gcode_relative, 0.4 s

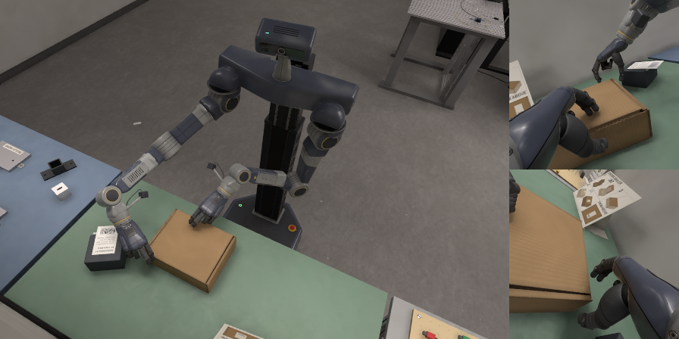R 679 -201 84, 8 16 -98, 42 89 18, 66, tips 15 6 125, 24 87 125, 7 87 125, -10 40 66, -22 39 59. L 478 -110 92, 37 -37 -85, -92 -3 -39, 49, tips 15 -14 125, 24 -79 126, 6 -78 125, -10 -40 66, -21 -39 59. Base. Camera 1011 306 1174, -61 -23 -76, -43 90 7

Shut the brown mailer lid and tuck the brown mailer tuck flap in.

T1 G91 G1 X-14.4 Y-66.1 Z51.1 A13.3 B-8.0 C-8.5 S35.9
T1 M100 (thumb) 0.1 11.9 0.1
T1 M100 (index) 0.0 -12.1 0.0
T1 M100 (middle) 0.0 -11.9 0.0
T2 G91 G1 X-2.5 Y0.3 Z-13.7 A0.0 B0.0 C0.0 S47.5
